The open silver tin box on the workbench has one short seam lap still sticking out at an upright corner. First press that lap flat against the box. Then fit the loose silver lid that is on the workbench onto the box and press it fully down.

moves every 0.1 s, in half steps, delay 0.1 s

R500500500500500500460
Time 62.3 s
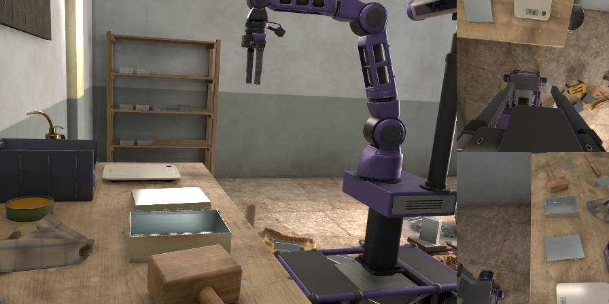C510 R520501569500600500475500597080e606448579

R499504489500504500460
R497510475498510501460
R495518452496516502473
R494526430495524503500
R494532412494530505500
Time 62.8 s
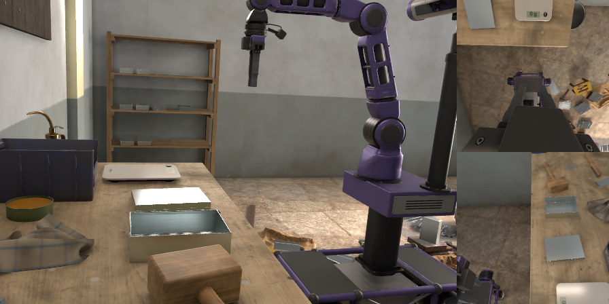C510 R519505559499600498487502599030e605448577

R493536404494534505500
R492536398493536503500
R490538399491536504500
R490538399491534504500
R490538399492536506500
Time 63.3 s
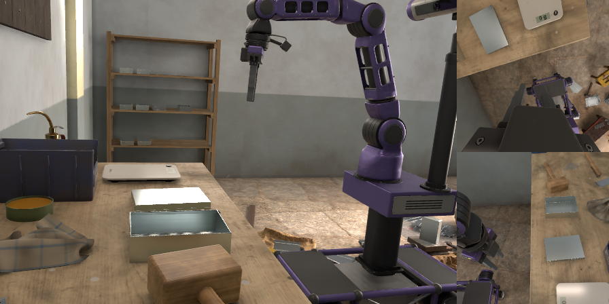C510 R516515533493600493519508598030e601450571

R490538399494536505500
R493536400491536504500
R491538400491536504500
R491538400494536505500
R490538399494536505500
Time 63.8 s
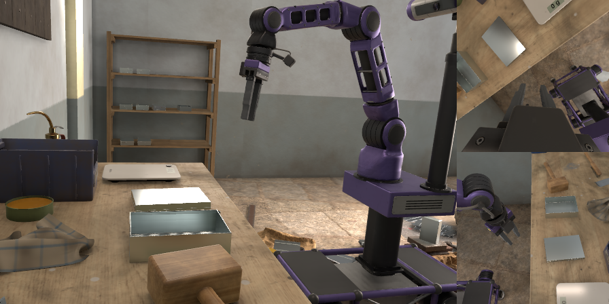C510 R514525505486599490550516585030e595454561

R489538401491536504500
R489536401491536504500
R491536400492534506500
R491538400492534506500
R491538400492536506500
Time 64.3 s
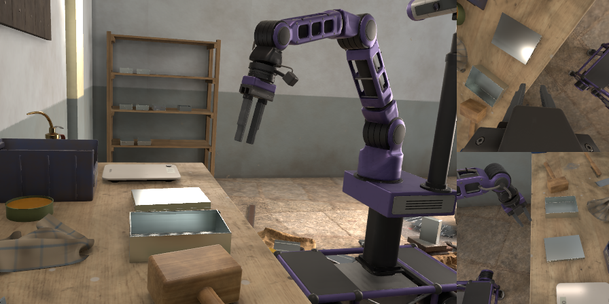C510 R511535478478597489574524563030e588463545

R491538400492536506500
R491538400491536504500
R487540402493536503500
R488544404494534505500
R486552418494528505500
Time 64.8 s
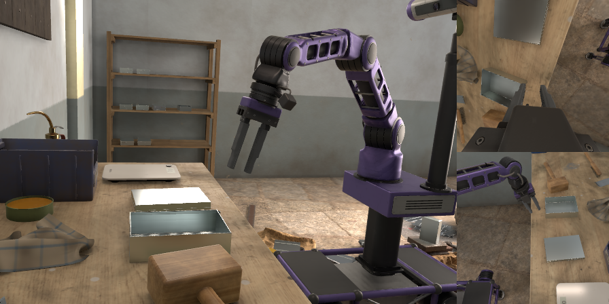C510 R508546451471595492589530533030e583482523

R480562439495520504500
R480560463496512502500
R485544483
R489522494
R495512498
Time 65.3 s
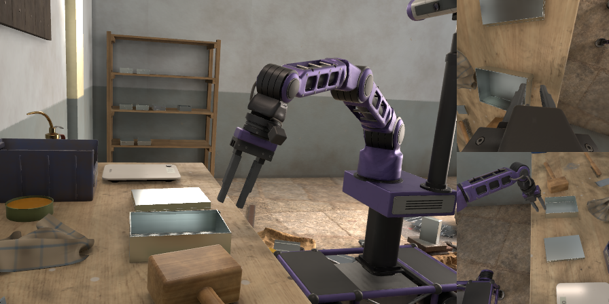C510 R504559442469595492592532523030e579498515

R500502500
hold
hold
R495506498499500503500
R488514497
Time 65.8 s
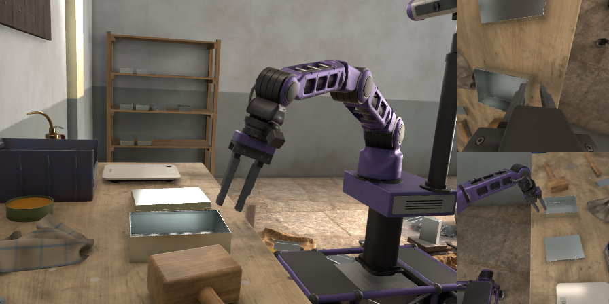C510 R504560441468594492592533523030e579498515

R482528495499500503500
R482540495499500503486
R489540501501500497500
R495538509503500492500
R510530522505500482500
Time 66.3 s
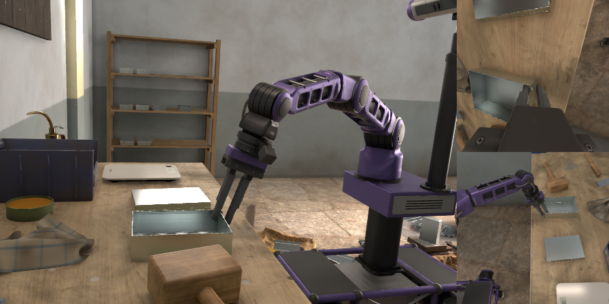C510 R500568441469595492592532523017e576505514

R530518535507500472500
R536508545509500467500
R539502546509500467500
R532498536507500472500
R523498525504500480500
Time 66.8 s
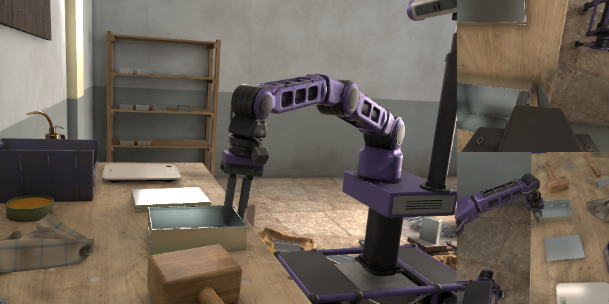C510 R509570452495600499597505524016e571507517

R511500515502500490500
hold
R502498499
R502500499500500500484
hold
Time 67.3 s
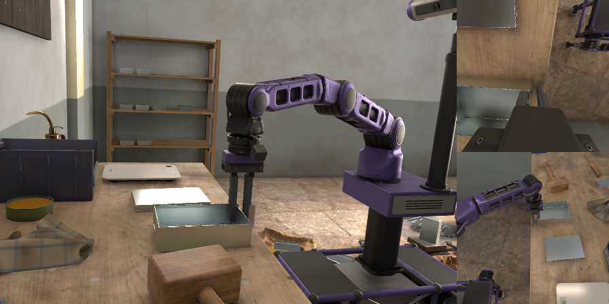C510 R510570453499600500597501524013e570507518

R500500500
hold
hold
R499504498500500500500
R500512500
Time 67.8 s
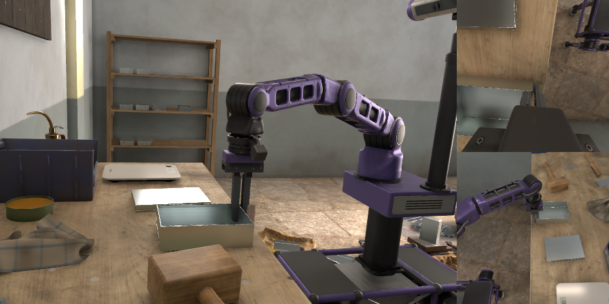C510 R510570453500600500597500524006e570507518

R501516502501500497500
R503516507502500495500
R510516517502500490500
R518516529505500482500
R527516538508500474500
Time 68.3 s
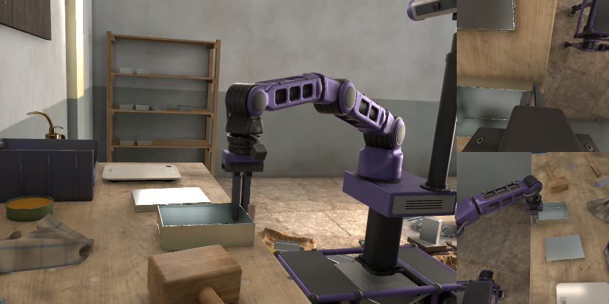C510 R511570456502600500597498525007e570505519

R535516546509502467500
R539516550510502464500
R539516550511502462500
R540516548511502462500
R538520544511502462500
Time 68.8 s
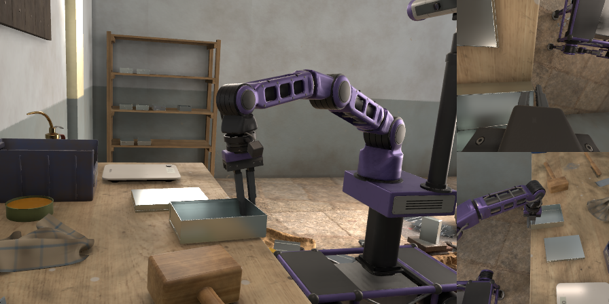C510 R517570465520598505594479525013e567503523

R532518536511504466500
R525520526508504474500
hold
R511520506505502487500
R502520495504502494500
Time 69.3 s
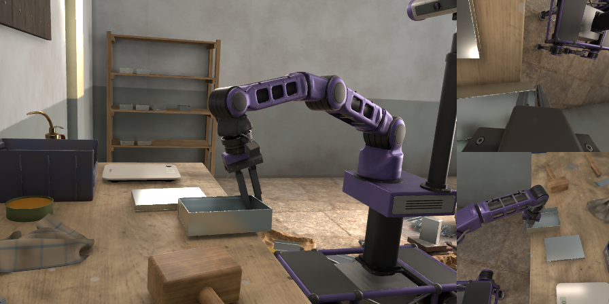C510 R520570470530595508592469524016e565505524

R494520483499502503500
R487520473496500511500
R484518466495500513500
R480516461496500515500
R477514460494498516500
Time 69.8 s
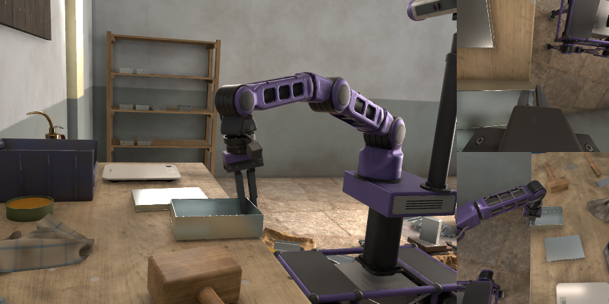C510 R515570462515599504596485523011e568506521

R480514461494498516500
R482512466495498513500
R490512474495498509500
R494512483497498504500
R498512490498498501500
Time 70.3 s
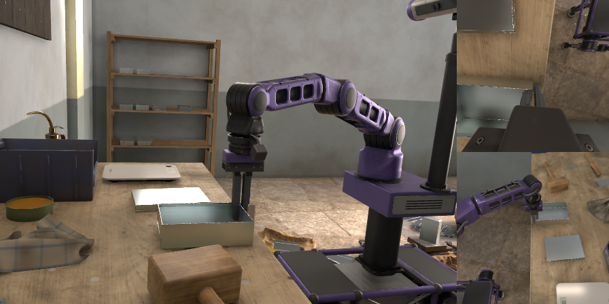C510 R510570454500600501597500524006e570507518

hold
R498512496
hold
hold
R500512496497500499510
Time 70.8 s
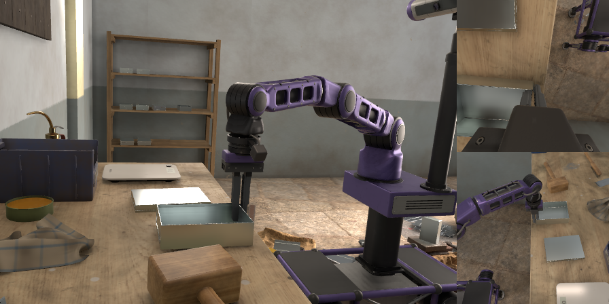C510 R510570454500600501597500524006e570508517

R500512496498500501508
R499512498
R499510503
R495494513
R500490524
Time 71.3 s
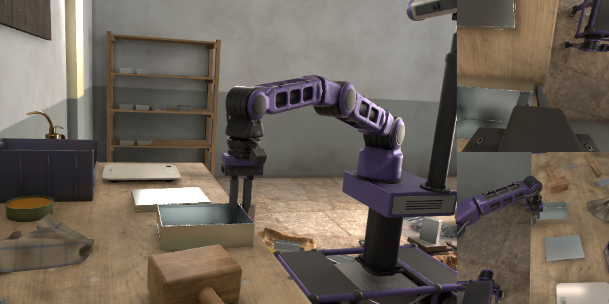C510 R510571455500600500597500524014e571505518

R512494534
R525496544e514416540
R538498553500500500486
R544500557
R547500558
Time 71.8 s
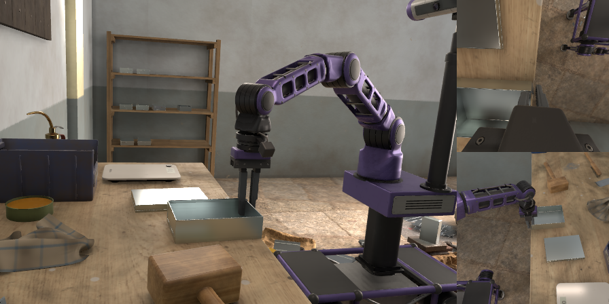C510 R517570467499600500597501525007e576484528

R539500550
R528500536
R516504519501500497500
R506510508503500492500
R504514503507500486500
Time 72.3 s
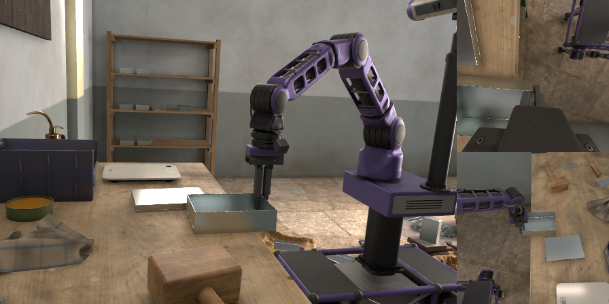C510 R523571475500600500597500525006e580476534

R503518501511500477500
R503520501517502470500
R501520502521502466500
R504520503525502464500
R503520501524502467500
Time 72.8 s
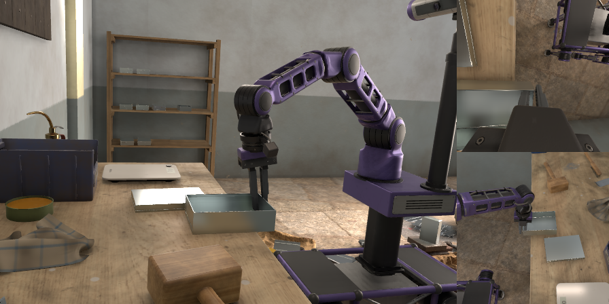C510 R523570474519597513595479522012e572490527

R504520503520502473500
R504520505517502479500
hold
R504520505503500496500
R505520506495498509500
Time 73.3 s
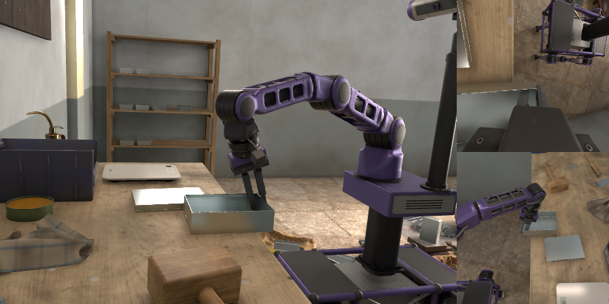C510 R523570474526594520593470519013e568502523

R507518506488496517500
R508514507483496521500
R509510505482498522500
R511508504482498517500
R508506503485500509500
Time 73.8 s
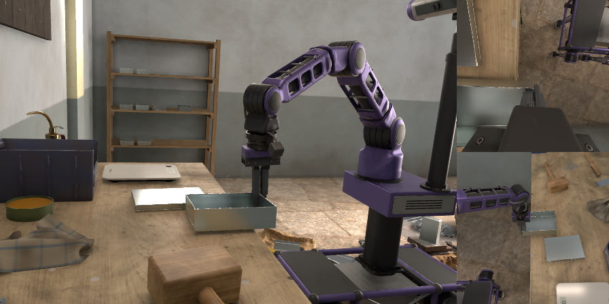C510 R523570475501600504597498524003e579477532

R507506501491500500500
R502504499496500497500
hold
hold
R502506499499500498510
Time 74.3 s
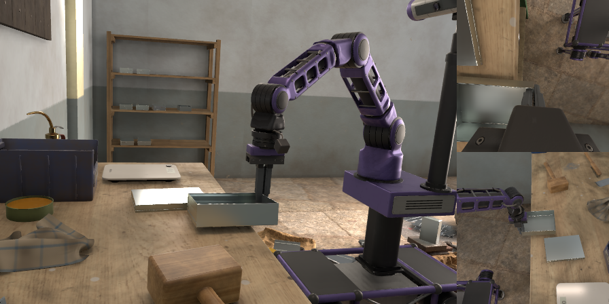C510 R524570475499600500597501524003e581475534

R502504499499500498509
R500500500
R498496501
hold
hold
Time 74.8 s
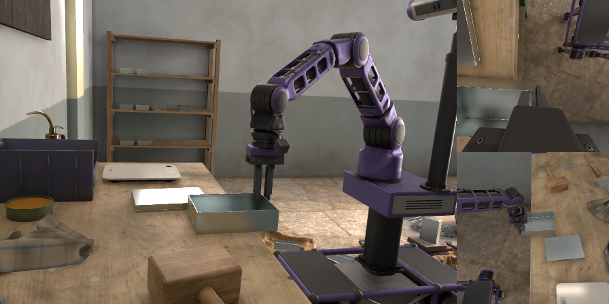C510 R524570475500600500597500524012e580475534

R500500500500500500488
hold
R500502500
R500508500501500497500
R500514500503500492500
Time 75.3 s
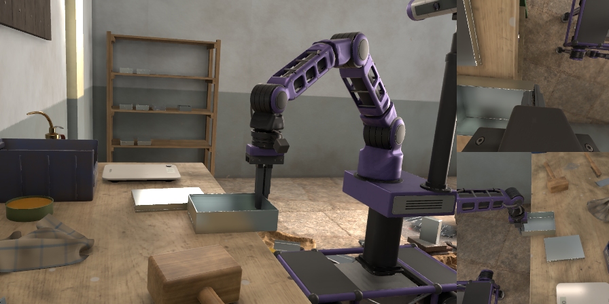C510 R524570475500600500597500525003e580475534

R501516502504500485500
R501518502506500475500
R501520502509500467500
R503522501511500462500
R504524503510500460500
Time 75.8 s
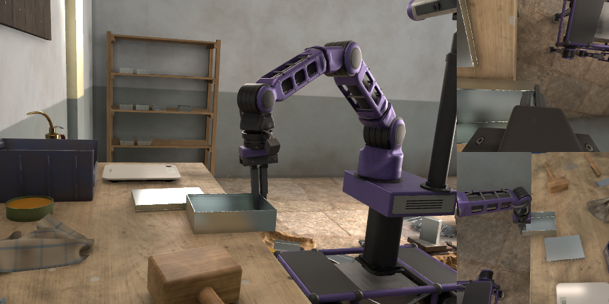C510 R523570475516599504596484524007e573484531

R506524504509500458500
R504524505509500458500
R504524503507500463500
R504524505506500471500
hold
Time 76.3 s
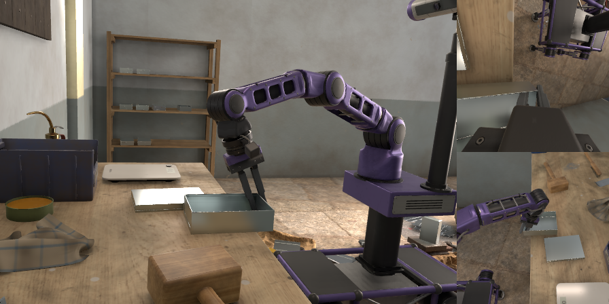C510 R523570474539592510589460523016e563505526

R504524505502500490500
R504524505499500498500
R504522505498500510500
R504522505496500520500
R505518506494500525500
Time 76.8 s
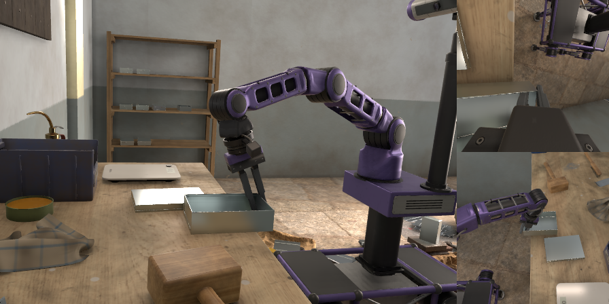C510 R523570474528596507593471524012e568494529

R508516507493500528500
R508512507493502528500
R509508505495502522500
R508506503496500515500
R508506503497500508500
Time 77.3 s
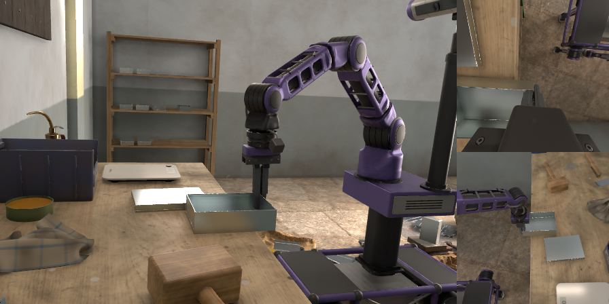C510 R523570475501600500597499525002e580475533

hold
hold
R502504499501500497500
hold
hold
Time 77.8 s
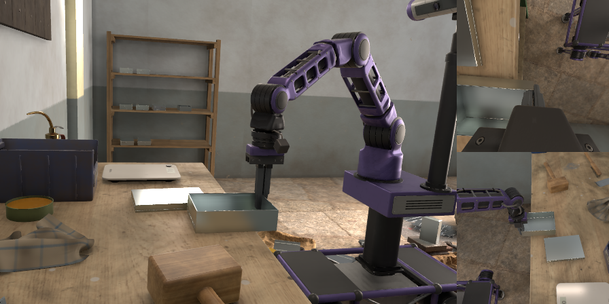C510 R523570475499600500597501525002e581475533

R504506500502500495500
R507508501502500490500
R515510504504500480500
R522514505506500471500e462538498
R528516507511500462500
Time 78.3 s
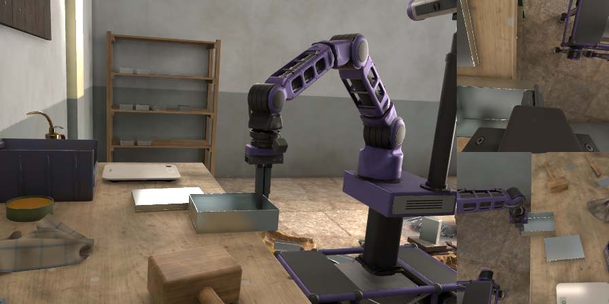C510 R525570475507600502597493524004e578477533

R528520507512500455500
R521524503511500453500
R512526503511500453500
R507530501510500456500
R503532501510500460500
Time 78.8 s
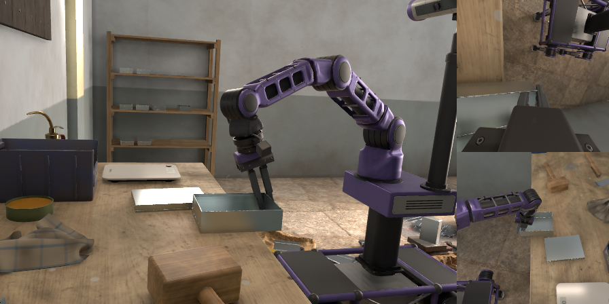C510 R528570476538592509589461522016e566496529

R500532500508498470500
R501532502506498480500
R501530502503500492500
R499528498500500504500
R494524492497500517500
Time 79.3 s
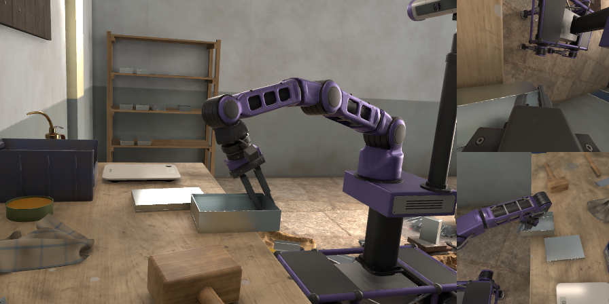C510 R527570475544589511587455522019e563505527

R488518484494500525500
R480516472494500529500
R475516461494498529500
R468512451492498526500
R464510446494498520500
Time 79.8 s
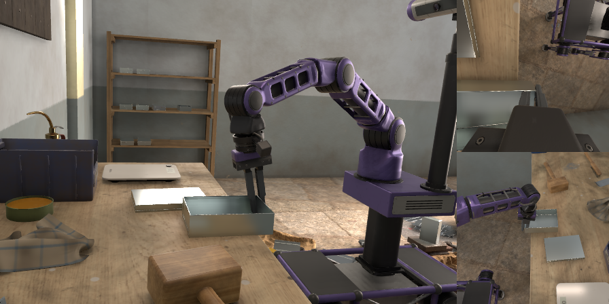C510 R520570467514599503596485524007e571492526

R462508447497498517500
R467508449495498513500
R472508458497498508500
R480508467499498503500
R485506478
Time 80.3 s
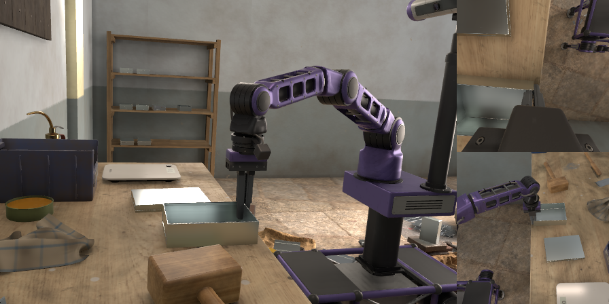C510 R511570455500600501597500524002e571503519

R490506487
R495506494498500501500
hold
hold
hold
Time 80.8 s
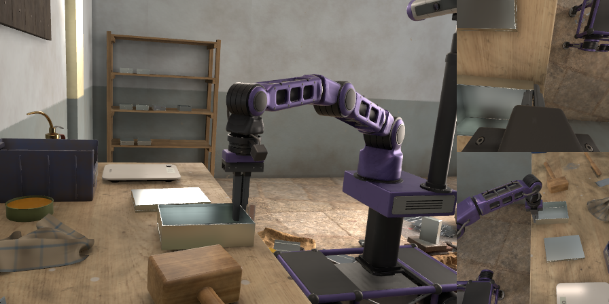C510 R510570454500600500597500524002e570507518

R499506498500500500512
hold
hold
hold
R496498495497500504500
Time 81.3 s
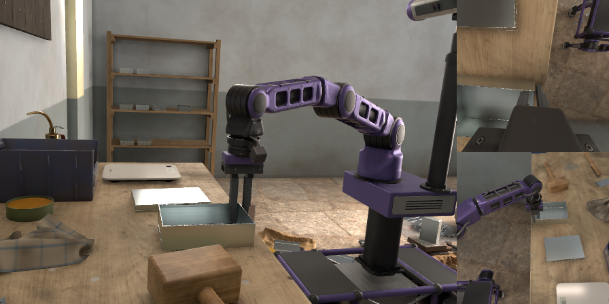C510 R510571454500600501597500524014e570508517

R487498491495500509500
R480496485496500515500
R475496479495500518500
R475498474495500518500
R478496477495500518500
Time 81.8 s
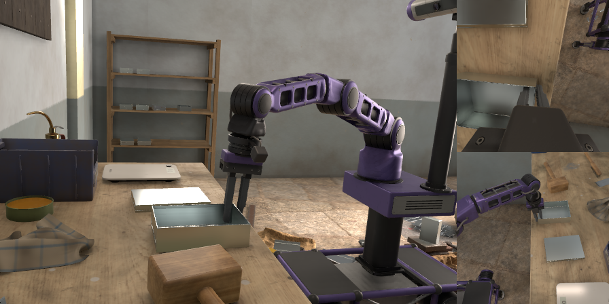C510 R505570449487599496596513524014e572506517

R490486483498500514500
R501466493499500507500
R508452498498500505500
R508446503498500505500
R500452513496498511524
